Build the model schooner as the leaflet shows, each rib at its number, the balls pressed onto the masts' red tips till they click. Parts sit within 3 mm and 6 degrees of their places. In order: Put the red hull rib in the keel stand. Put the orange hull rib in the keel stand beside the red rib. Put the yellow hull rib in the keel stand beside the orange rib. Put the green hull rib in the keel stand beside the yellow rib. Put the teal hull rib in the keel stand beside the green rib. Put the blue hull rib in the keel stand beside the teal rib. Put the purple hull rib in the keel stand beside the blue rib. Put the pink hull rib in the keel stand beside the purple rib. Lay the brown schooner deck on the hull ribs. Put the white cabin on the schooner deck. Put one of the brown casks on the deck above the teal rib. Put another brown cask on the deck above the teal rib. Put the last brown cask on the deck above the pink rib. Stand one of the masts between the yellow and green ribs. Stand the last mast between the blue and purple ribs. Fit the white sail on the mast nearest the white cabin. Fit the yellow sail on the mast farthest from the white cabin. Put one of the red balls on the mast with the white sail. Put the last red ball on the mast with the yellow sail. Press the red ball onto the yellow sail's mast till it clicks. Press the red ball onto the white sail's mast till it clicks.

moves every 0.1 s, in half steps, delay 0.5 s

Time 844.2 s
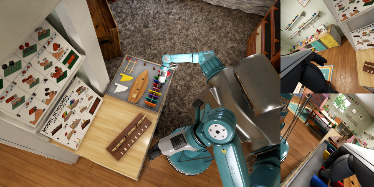C562 R543803430495599486463485408001t515539624i521555625m504555625e611730441 L524649278500600500594500533096t515512623i521394624m504394625e578644237

R501444498e518470516
R496436479499502502500e522474511
R491430457499504502500
R484440430500506500500
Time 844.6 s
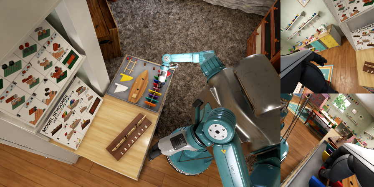C562 R543801430495599486463485408001t515539624i520555625m505555625e612729441 L524649278500600500594500533096t515512623i521394624m504394625e578644237

R479458408500506500500
R476474394498506499500
R476484389497508501500
R476490389499508502500
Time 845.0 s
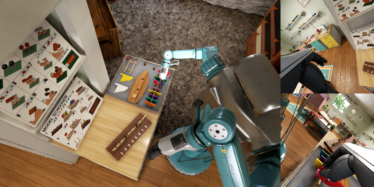C562 R542788427494599486463485409001t515539624i520555625m505555625e616724444 L524649278500600500594500533096t515512623i521394624m504394625e578644237

R476494389499508502500
R471494389497508501500
R469496390497508501500
R465496392500508500500
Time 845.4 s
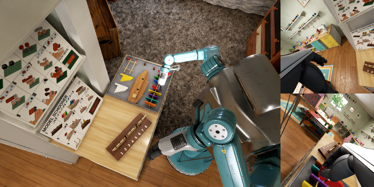C562 R538780410494599487459485410001t515539624i520555625m505555625e617723444 L524649278500600500594500533096t515512623i521394624m504394625e578644237

R461496394500508500500
R455496398499508502500
R449498399497508501500e436564421
R443496402498508499500e432558412
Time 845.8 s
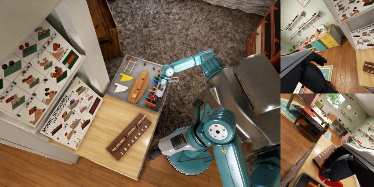C562 R532778384493599486453485413001t515539624i520555625m505555625e611729442 L524649278500600500594500533096t515512623i521394624m504394625e578644237

R438496406500508500500
R432496412499508502500
R427496416499508502500
R421496419500508500500
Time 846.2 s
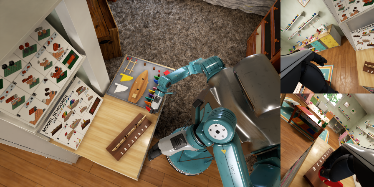C562 R524778362492599487449485415001t515539624i520555625m505555625e597741432 L524649278500600500594500533096t515512623i521394624m504394625e578644237

R417496421500508500500
R415498425499508502500
R415498428499508502500
R415500428499508502500e427474432
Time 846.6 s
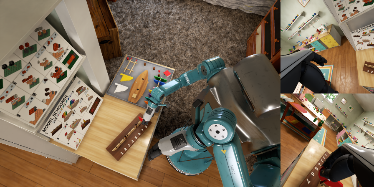C562 R510778342492599487444485419001t515539624i520555625m505555625e582751414 L524649278500600500594500533096t515512623i521394624m504394625e578644237

R414502426499508502500e416458449
R414510426499506502500e411444458
R415518432499506502500e416434454
R432528447e439446451
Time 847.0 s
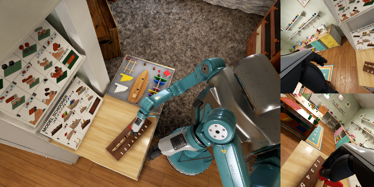C562 R495777327491599488440485421001t515539624i520555625m505555625e566751396 L524649278500600500594500533096t515512623i521394624m504394625e578644237

R451534465
R475528483
hold
R500504500500502500500
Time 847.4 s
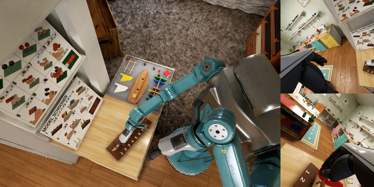C562 R475778309490599489436485425001t515539624i520555625m505555625e549743383 L524649278500600500594500533096t515512623i521394624m504394625e578644237

hold
hold
R499504502501500498500
R501508503505498496500
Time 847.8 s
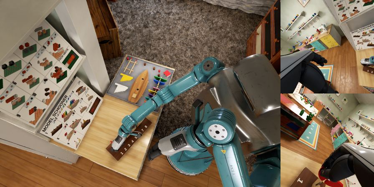C562 R466784303490599488435485426001t515539624i520555625m505555625e540734374 L524649278500600500594500533096t515512623i521394624m504394625e578644237

R502508501506498494500
R500510500506498494500
R500518500
R500524500
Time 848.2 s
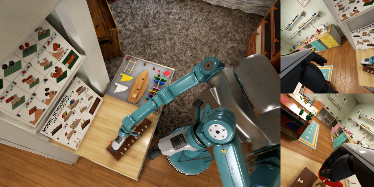C562 R466784303490599489434485426001t515539624i520555625m505555625e540734373 L524649278500600500594500533096t515512623i521394624m504394625e578644237

R500524500501500498500
R500518500
R500510500
R500504500
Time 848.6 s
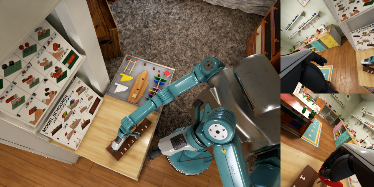C562 R467786303494600492435490425001t515539624i520555625m505555625e539732372 L524649278500600500594500533096t515512623i521394624m504394625e578644237

hold
hold
hold
R498500499
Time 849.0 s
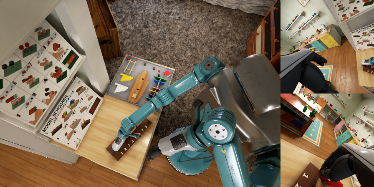C562 R467791303495600493435491425001t515539624i520555625m505555625e539731370 L524649278500600500594500533096t515512623i521394624m504394625e578644237

R498504499
R500508500
R500510500
R500510500
R500512500499498502500
R500516500
R500522500
